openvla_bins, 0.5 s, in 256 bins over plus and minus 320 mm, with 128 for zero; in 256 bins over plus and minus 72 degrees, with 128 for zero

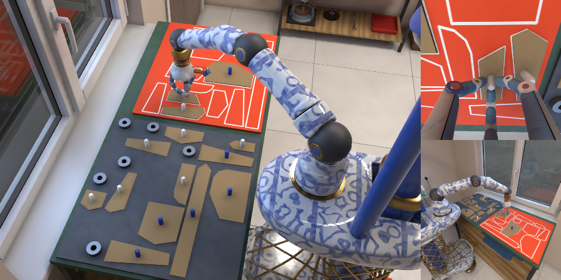R -100 -186 1664, 0 61 79, -67 59 -45, 17, tips 0 -17 146, 15 9 146, -14 8 146. Base. Camera 1233, 0 -62 -78

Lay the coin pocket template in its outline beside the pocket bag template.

118 135 109 126 140 143 52 128 127 128 129 128 128 127 128 128 128 128 128
